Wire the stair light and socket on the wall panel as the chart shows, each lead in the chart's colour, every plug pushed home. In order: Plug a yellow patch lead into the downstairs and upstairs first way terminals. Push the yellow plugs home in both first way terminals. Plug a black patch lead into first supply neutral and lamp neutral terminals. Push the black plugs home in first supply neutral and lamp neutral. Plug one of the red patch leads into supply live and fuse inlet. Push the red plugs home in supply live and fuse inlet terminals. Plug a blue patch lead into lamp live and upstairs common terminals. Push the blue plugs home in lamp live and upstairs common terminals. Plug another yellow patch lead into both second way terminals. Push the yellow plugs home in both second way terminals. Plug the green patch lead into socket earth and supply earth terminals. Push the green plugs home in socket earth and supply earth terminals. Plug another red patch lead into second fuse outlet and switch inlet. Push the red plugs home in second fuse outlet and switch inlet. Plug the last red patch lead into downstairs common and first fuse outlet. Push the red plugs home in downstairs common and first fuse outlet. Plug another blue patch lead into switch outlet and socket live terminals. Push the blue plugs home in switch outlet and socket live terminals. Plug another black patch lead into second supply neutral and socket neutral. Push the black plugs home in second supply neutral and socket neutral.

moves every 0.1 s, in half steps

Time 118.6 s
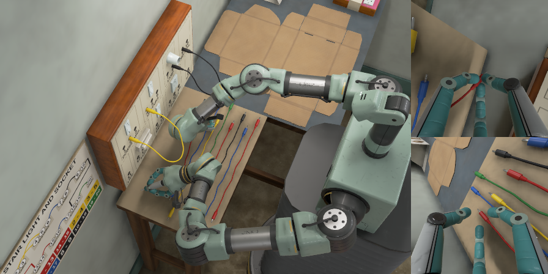C560 R496903501529569566472572437037t500474646i522513647m477513647e537828486 L451898427422563501447435446007t500513647i510497644m489497644e491839360

hold
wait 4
R506496502
hold
hold
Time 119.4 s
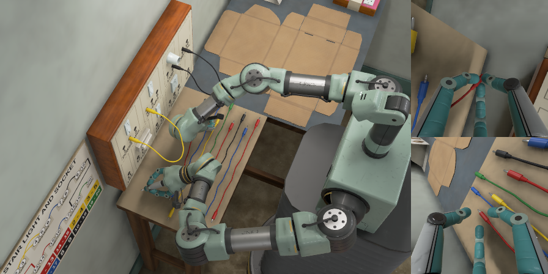C560 R496903501529569566472572437037t500474646i522513647m477513647e537828486 L451898427422563501447435446007t500513647i510497644m489497644e491839360

hold
R501500503t500503500i496498500m504498500
R500504506500502500500t500504500
R498510510500504500500t500504500i496497500m504497500
R499514513500506500500t500504500i496498500m504497500
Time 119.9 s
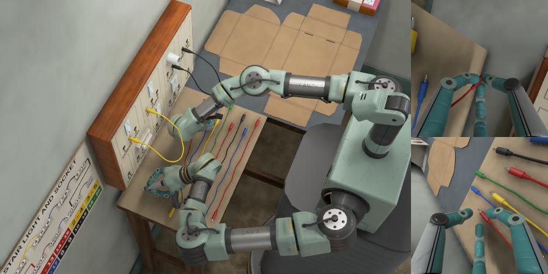C560 R495904502530569566471572437028t500478646i519511647m481511647e537830485 L451898427422563501447435446007t500513647i510497644m489497644e491839360

R499518513500506500500t500504500i497498500e506544485
R500518511t500505498i493496497m507496497
R503520510500504500500t500502500i499499500m501500500 L504496501
R502516507t500504498i494497497m506497497
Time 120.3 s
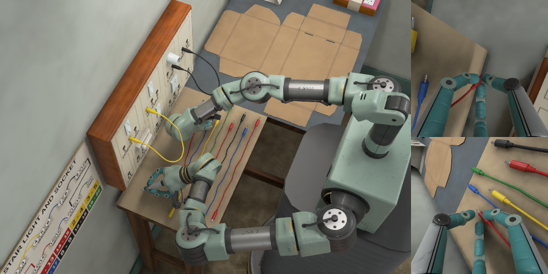C560 R494908504532569564469572438018t500482646i514508646m486508646e537836483 L451898427422563501447435446007t500513647i510497644m489497644e491839360

R504512501t500499501i502501501m498501501
R504508500m498501501
R504504500
Ri503503502m497503502
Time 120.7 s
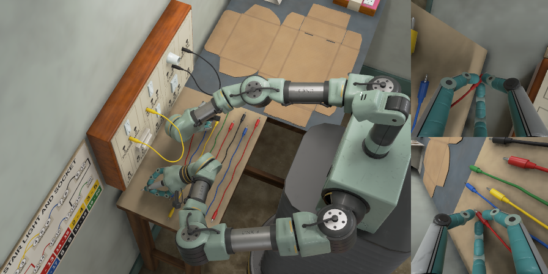C560 R494910504532569565469572438016t500482646i513506645m486506645e537838482 L451898427422563501447435446007t500513647i510497644m489497644e491839360

Ri504504502
Rm496504502
Ri505505503m496505503
Rt500505501i492497500m508497500
Ri485493491m515493491
Rt500504500
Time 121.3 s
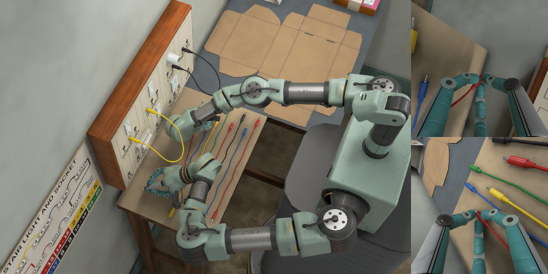C560 R494910504532569564469572438009t500485647i511504645m489504645e537838481 L451898427422563501447435446007t500513647i510497644m489497644e491839360

Ri489498493m511498493
Ri491501496m509501496
R506494500t500501499
Rt500502499
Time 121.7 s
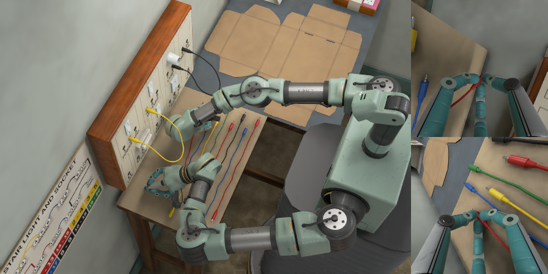C560 R494911504532569564469572438008t500486646i511503643m490503643e537838482 L451898427422563501447435446007t500513647i510497644m489497644e491839360

hold
hold
hold
R506486500
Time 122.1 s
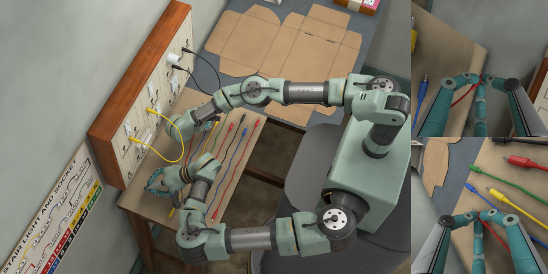C560 R494910504532569564469572438007t500487646i511503643m490503644e537838482 L451898427422563501447435446007t500513647i510497644m489497644e491839360

R507474498
R509456499
R512446498
R512442498
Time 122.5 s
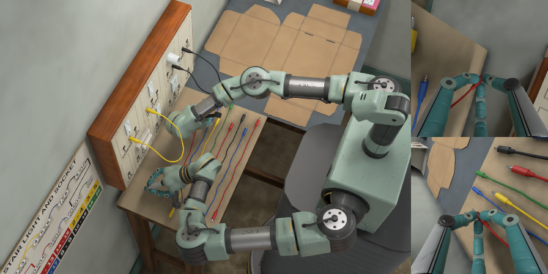C560 R495903504532569565469572438007t500488646i511503643m490503644e537833486 L451898427422563501447435446007t500513647i510497644m489497644e491839360

R510452497
R507468498
R504482500
hold
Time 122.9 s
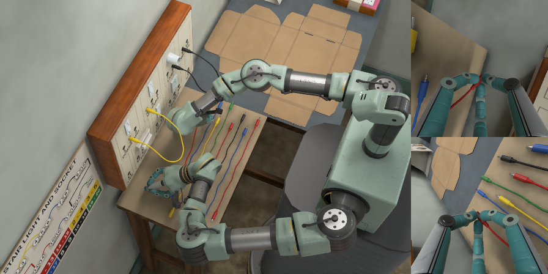C560 R496898504532569564469572438007t500488646i511503643m490503644e537827488 L451898427422563501447435446007t500513647i510497644m489497644e491839360

hold
hold
R503492493499496504500 L503492499503502499500
R500486485497490507500 L503486497504504500500
R494474472494482515500 L505476493509510499500
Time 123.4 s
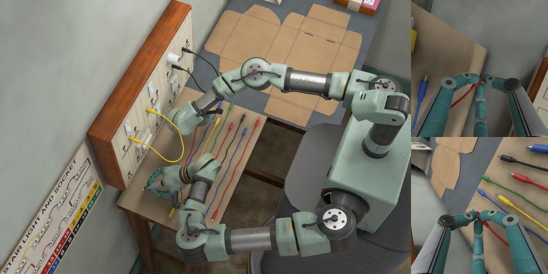C560 R495897503529570565469571437007t500488646i511503643m490503644e537825490 L451897427422563502446436446007t500513647i510497644m489497644e491838359

R491468462492476520500 L507470492511514500500
R487460452490472526500 L506464490513516499500
R486460449489470528500 L507462488515516500500
R484460447489468528500 L507460488517518500500
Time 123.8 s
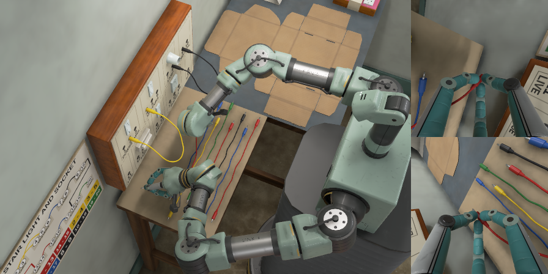C560 R492891495508577564471563428007t500488646i511503643m490503644e539817496 L452892426423563514441440446007t500513647i510497644m489497644e491835350

R484464447489468528500 L507462488517518500500
R483466444489468528500 L507462488515518500500
R483468444489468528500 L507462488515518500500
R483468444489468528500 L507462488515518500500
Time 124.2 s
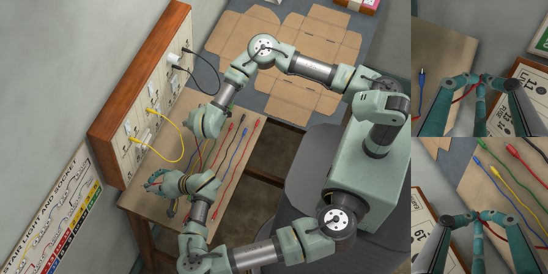C560 R488886484481580557476553419007t500488646i511503643m490503644e541812500 L453885424426561529435446447007t500513647i510497644m489497644e493832339

R483468444489468528500 L508462486517518500500
R483470444488466530500 L510462487517518500500
R483472444488466530500 L510462487515518500500
R483474444489466528500 L509462488516518498500
